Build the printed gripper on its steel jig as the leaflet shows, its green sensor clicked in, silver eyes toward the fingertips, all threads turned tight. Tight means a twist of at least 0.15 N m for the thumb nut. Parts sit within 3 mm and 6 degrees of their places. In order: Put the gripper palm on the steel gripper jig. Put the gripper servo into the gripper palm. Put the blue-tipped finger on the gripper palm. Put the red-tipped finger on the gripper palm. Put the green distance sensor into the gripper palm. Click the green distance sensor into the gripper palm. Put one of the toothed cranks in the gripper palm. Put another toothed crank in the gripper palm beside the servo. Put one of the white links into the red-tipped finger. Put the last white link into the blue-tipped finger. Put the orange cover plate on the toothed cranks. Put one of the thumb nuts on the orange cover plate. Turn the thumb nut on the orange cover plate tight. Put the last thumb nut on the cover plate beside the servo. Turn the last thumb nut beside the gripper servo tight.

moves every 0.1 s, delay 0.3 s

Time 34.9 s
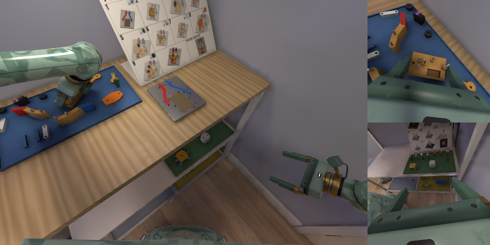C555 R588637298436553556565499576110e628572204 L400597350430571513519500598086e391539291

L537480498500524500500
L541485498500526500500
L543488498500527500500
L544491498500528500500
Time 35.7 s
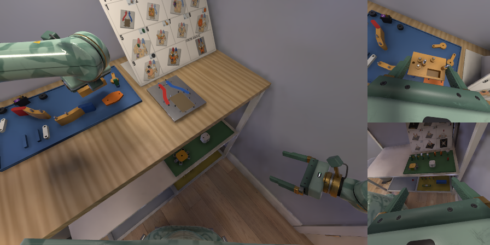C555 R588638298436553556565499576110e628572204 L430582348454570554576500565086e389535289

L545498498500529499500
L545500498499530499500
L545500498500530500500
L546501498500530500500
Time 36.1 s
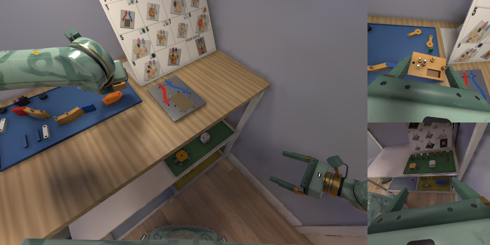C555 R588638298436553556565499576110e628572204 L447581347476571567594501533086e390537290

L546502498500530499500
L545504498500529499500
L544505498500529499500e507505505
L545506498500529500500
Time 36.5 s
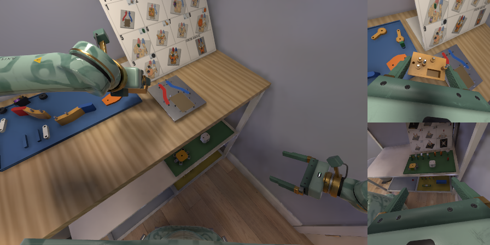C555 R588638298436553556565499576110e628572204 L466581346506571570599501490086e391540291

L544507499500529500500
L541510499500527499500
L537511499500525499500
L531513498500521499500
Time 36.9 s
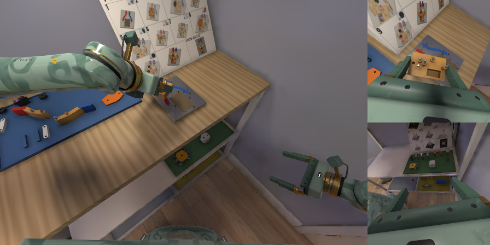C555 R588637298436553556565499576110e628572204 L485584345534571561587501450086e395542294

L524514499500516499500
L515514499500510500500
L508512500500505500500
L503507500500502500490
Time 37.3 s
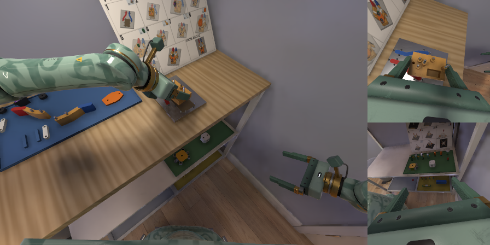C555 R588637298436553556565499576110e628572204 L500589345553571546565501424086e401545297

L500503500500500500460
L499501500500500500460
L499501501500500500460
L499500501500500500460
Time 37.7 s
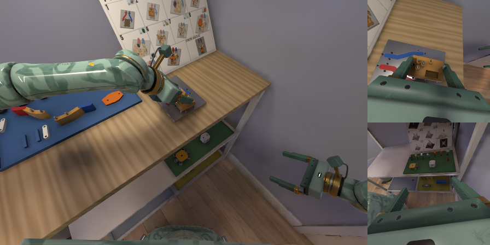C555 R588637298436553556565499576110e628572204 L504593344557571541559500419067e403548298

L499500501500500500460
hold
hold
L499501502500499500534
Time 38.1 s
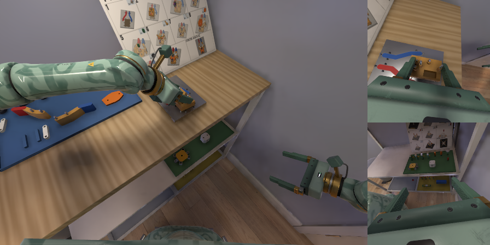C555 R588637298436553556565499576110e628572204 L504592344557571541559500419065e403548298

hold
hold
hold
L500499499
hold
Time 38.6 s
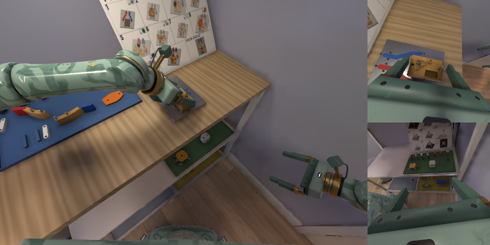C555 R588637298436553556565499576110e628572204 L503593344557571542559500419099e403548298

L499499500
L498499502
L497500503
L498500502
hold
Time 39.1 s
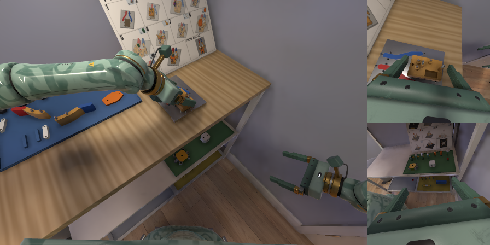C555 R588637298436553556565499576110e628572204 L503593344557571542559500419099e403548298

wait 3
L500499499
hold
L500499499
hold
hold
L500503499499500502500
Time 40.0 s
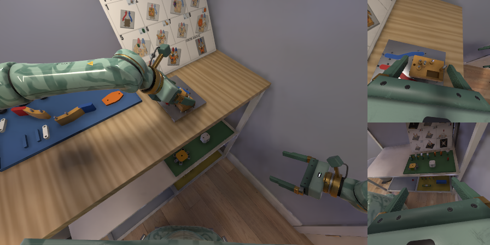C555 R588637298436553556565499576110e628572204 L503593345557571542559500419099e403548298

L499506499497501504500
L500507499496501505500
L499507499497500506500
L499507499497500505500
L500506499497500504500
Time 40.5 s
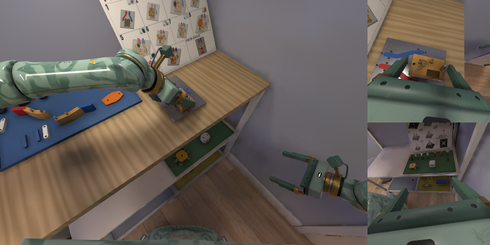C555 R588637298436553556565499576110e628572204 L502594345555574539559500419099e404547299

L500504500
hold
hold
L500499499500500500460
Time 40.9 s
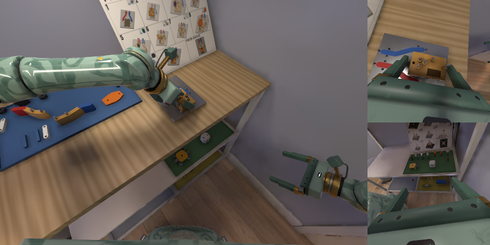C555 R588637298436553556565499576110e628572204 L502597345549579536559500419099e407546301

L500499499500500500460
L500499499500500500460
L500499500500500500490
L500499500500500500490
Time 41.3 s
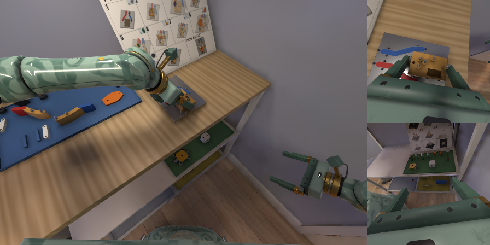C555 R588637298436553556565499576110e628572204 L502597345549579536559500419085e407546301

L500498500500500500490
L500496500
L500494500503500497500
L500493500505499495500
L500495499505499493500
L501497499505500493500
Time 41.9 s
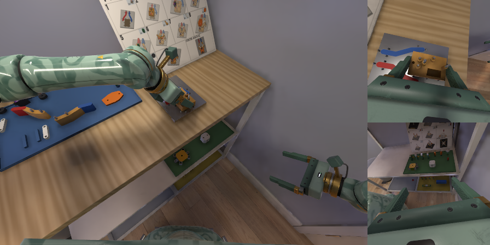C555 R588637298436553556565499576110e628572204 L503596345550578537559500419086e407546300

hold
hold
hold
L500501499500499499500
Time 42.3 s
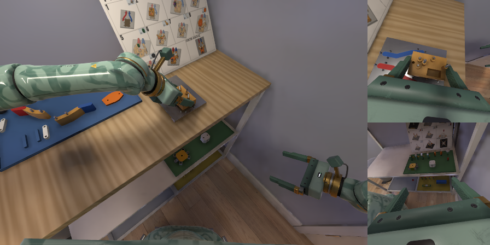C555 R588637298436553556565499576110e628572204 L503595345556572542559501419086e404549298

L500502499
L500503500
L500503500
L500504499
L500504499
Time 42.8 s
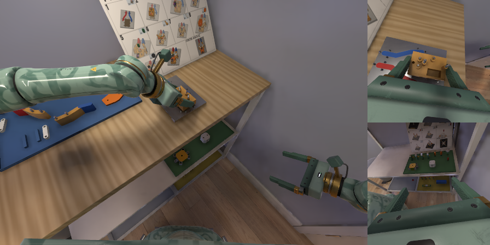C555 R588637298436553556565499576110e628572204 L503596345556571542560500420086e403550298

L500504500
L500504500
L500502500
hold
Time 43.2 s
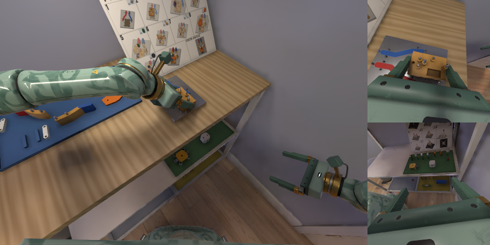C555 R588637298436553556565499576110e628572204 L503597345557571542560500420086e404551298

hold
L500500500500500499510
L500500500500500499507
hold
L500497499
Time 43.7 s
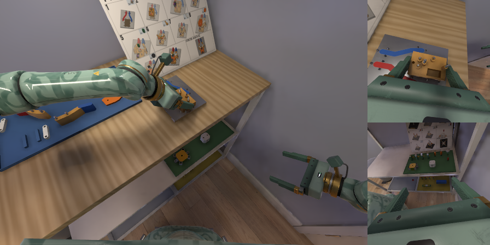C555 R588637298436553556565499576110e628572204 L503598345556571542560500420086e403551298

L500490499
L499480500
L497470500500497501500
L493463499500492501500
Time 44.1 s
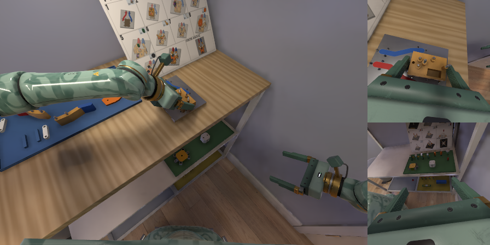C555 R588637298436553556565499576110e628572204 L503598345557570542560500420093e403552298

L484464499498483502500
L475470499497475503460
L469477500496469503460
L467482500495466503460
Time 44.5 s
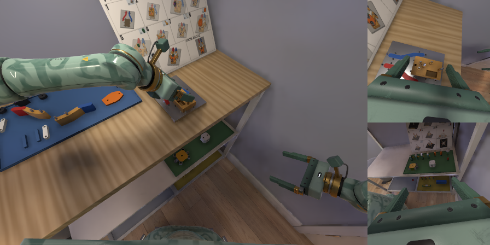C555 R588637298436553556565499576110e628572204 L501587345554571545564500423093e402545298

L467487499495465503481
L466489499495465502500
L466491499494465501500
L466493499494465501500
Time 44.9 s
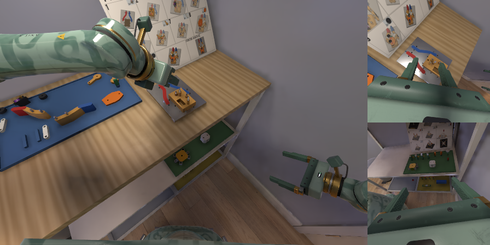C555 R588637298436553556565499576110e628572204 L489576345530575559590499456053e402534298

L466494499494465501500e509469499
L465495500494465500500
L465496499494465499500
L465497499495465498500
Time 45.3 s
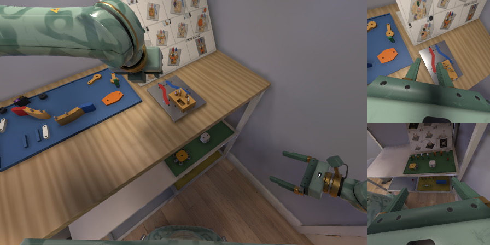C555 R588637298436553556565499576110e628572204 L475572344498580560600499504041e405524299

L466498499495465498500
L466498499495465497500
L466499499496465496500
L466499499497465496500
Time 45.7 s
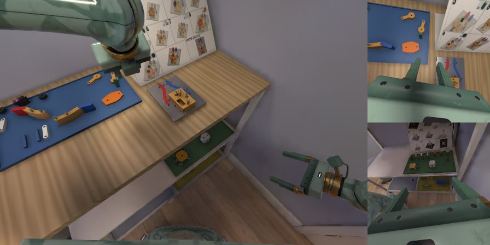C555 R588637298436553556565499576110e628572204 L461570344473585546586499552041e407513297

L467499499497466496500
L467499499497467495500
L467500499498467495500
L467501499499467495500
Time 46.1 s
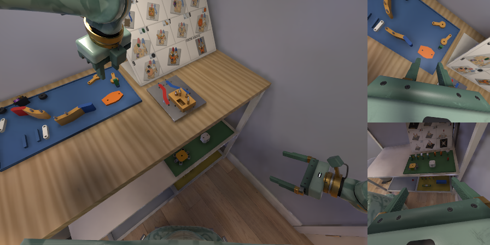C555 R588637298436553556565499576110e628572204 L447570344460589523549500587041e407508295

L468501499500467495500
L468502499501467495500
L467502499501468496500e486507494
L468502499502468496500e484512495
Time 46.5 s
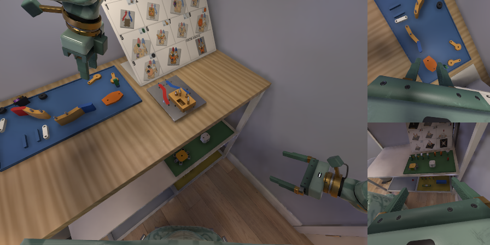C555 R588637298436553556565499576110e628572204 L433570344461592500502501600041e404506293

L468503499502468496500e482513492
L468504499503468496500e483512492
L468504499504467496500e481514491
L467504499504467497500
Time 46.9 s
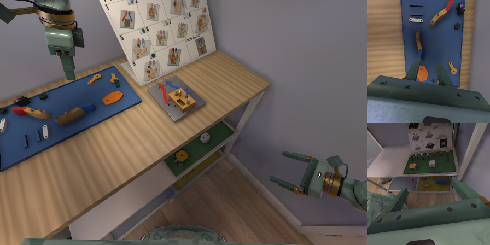C555 R588638298436553556565499576110e628572204 L419571344472595485455500590041e398509290

L467504499504468497500e483510489
L468505499504468498500e485512488
L468506499505468498500
L468506499505468499500
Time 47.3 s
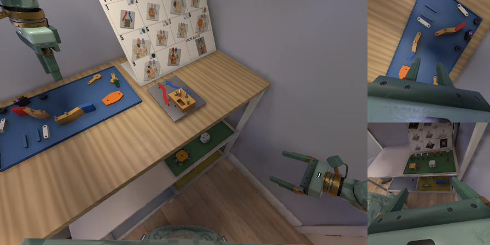C555 R588638298436553556565499576110e628572204 L406573344486597480419500558041e391514286

L468506499505468500500e487511488
L468507499505468501500
L468509499505467501500
L468509499506467501500
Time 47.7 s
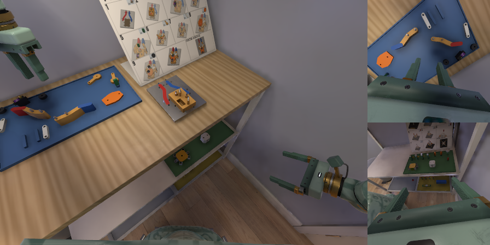C555 R588637298436553556565499576110e628572204 L392576344498598482401501515041e385518281

L468511499506468502500
L468513499505469503500
L470514499504470503500
L472516499504472503500
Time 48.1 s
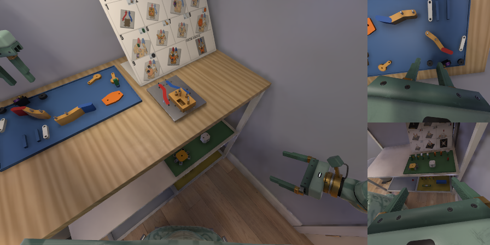C555 R588637298436553556565499576110e628572204 L378579343504599490406501466041e379522276

L477517500503477503500
L482517499502483502500
L489515499501489502500
L494513499501494501500
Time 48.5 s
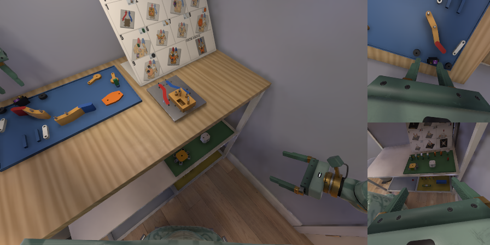C555 R588637298436553556565499576110e628572204 L366585343503600498429500429041e377525273

L498507500
L500502500
hold
hold
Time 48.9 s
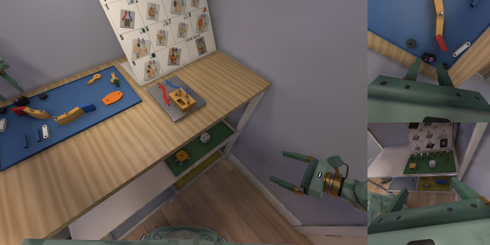C555 R588637298436553556565499576110e628572204 L360592343501600500444500417041e376528273

L500505500
L500510501
L500511501
L501508500
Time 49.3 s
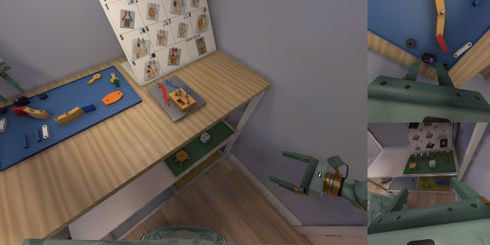C555 R588637298436553556565499576110e628572204 L360593343501600500444501417041e376528273

L500505499
L500501499500500500460
hold
hold
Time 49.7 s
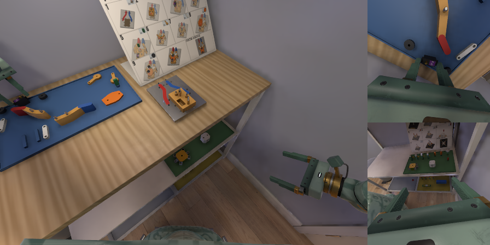C555 R588637298436553556565499576110e628572204 L360597344501600500444501417041e377530274

hold
L500498500500501500500
L502492500500502500500
L505486500500505500500
L510482499500510501500
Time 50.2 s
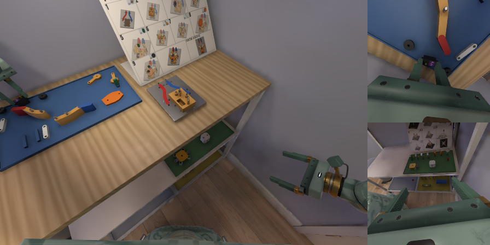C555 R588637298436553556565499576110e628572204 L360597344501600500444500417031e377530274

L516482499500517500500
L523482499500523500500
L527483498499528500500
L530486498499531500500
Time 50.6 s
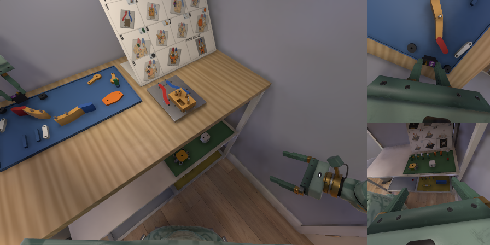C555 R588637298436553556565499576110e628572204 L363592344500600500435500424031e376528273

L531488499500532499500
L531489499500532499500
L531490498499532500500
L531491498499532500500
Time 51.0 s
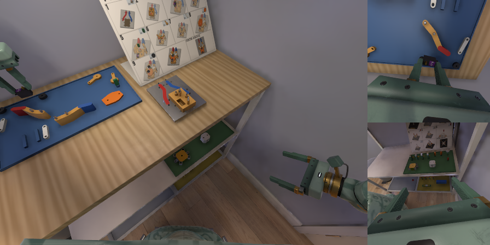C555 R588637298436553556565499576110e628572204 L375585343500600500410500457031e375526270

L531492498500532500500
L531493499500532499500
L531494499500532500500
L531494499500532500500
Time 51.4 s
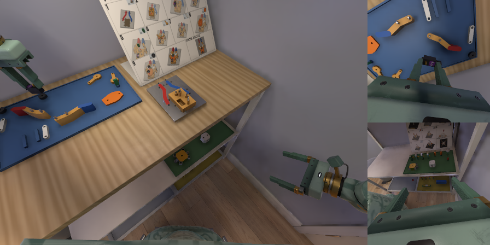C555 R588637298436553556565499576110e628572204 L388581342500600500400500503031e375525271

L531494498500532500500e506496509
L531495498499532500500e507495509
L531495499500532500500
L532495499500532499500
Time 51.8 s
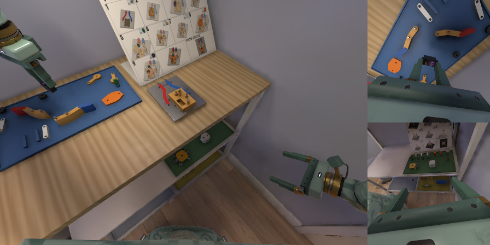C555 R588637298436553556565499576110e628572204 L401579342500600500413500549031e377525273

L531496498500532499500
L531496498500532500500
L531497498500532500500
L531497499500532500500
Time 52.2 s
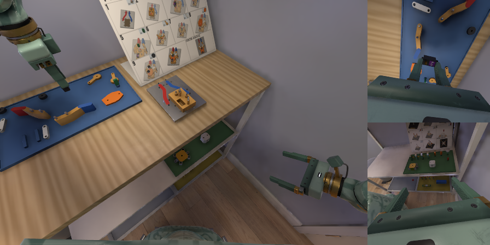C555 R588637298436553556565499576110e628572204 L416577341500600500450500587031e380524278

L531497499500532500500
L531498498500532500500
L531498498500532500500
L531498499500532500500
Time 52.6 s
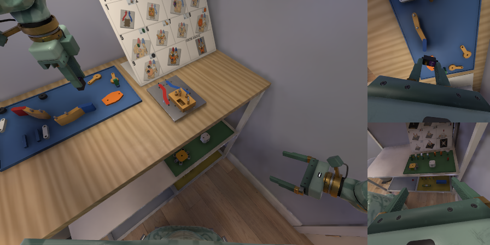C555 R588637298436553556565499576110e628572204 L428576341500600500490500599031e384524282

L531499499500532500500
L531499499500532500500
L531499498500532500500
L531499498500533499500
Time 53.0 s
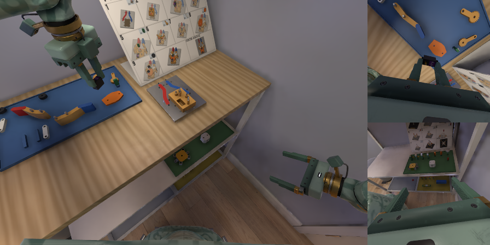C555 R588637298436553556565499576110e628572204 L441575340499600500537500593031e389525288

L531500498500533499500
L531501499500532500500
L531501499500532500500
L531502499500532500500
